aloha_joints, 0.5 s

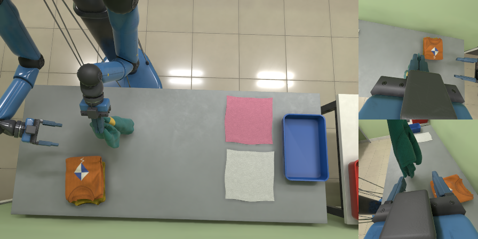R joints 11 9 103 69 -105 -76, 490 -90 310, 7 90 -42, 100 -5 7, 71. L joints -23 8 147 -17 -112 10, 473 117 427, 70 0 -72, -1 -100 0, 6. Torso joints 787. Base. Camera 603 416 1452, -17 0 -99, -4 100 1
[-0.394, 0.139, 2.559, -0.291, -1.951, 0.172, 0.07, 0.189, 0.158, 1.804, 1.198, -1.828, -1.326, 0.75, 0.787, 0.000, 0.000, 0.000]

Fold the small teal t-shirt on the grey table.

[-0.392, 0.142, 2.559, -0.290, -1.954, 0.118, 0.06, 0.187, 0.154, 1.806, 1.206, -1.822, -1.324, 0.72, 0.787, 0.000, 0.000, 0.000]
